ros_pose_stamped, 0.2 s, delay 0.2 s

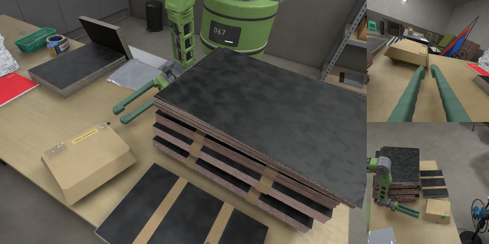R 731 -166 59, 90 -35 -27, -21 -88 42, 22. Camera 1159 320 641, -63 -33 -71, -50 87 4
pose: {position: {x: 0.7314, y: -0.1661, z: 0.0590}, orientation: {x: 0.798, y: 0.033, z: 0.552, w: 0.242}}
gripper: {position: 0.0222}

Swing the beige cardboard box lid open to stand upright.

pose: {position: {x: 0.7594, y: -0.1793, z: 0.0444}, orientation: {x: 0.781, y: 0.023, z: 0.571, w: 0.251}}
